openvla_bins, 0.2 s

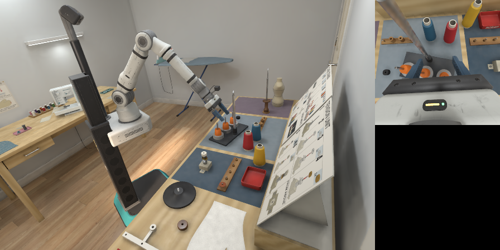R 211 -53 1150, 67 74 5, -48 48 -74, 75. Base. Camera 1493, -15 -86 -48

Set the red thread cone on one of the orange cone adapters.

130 136 108 126 111 120 175 128 128 128
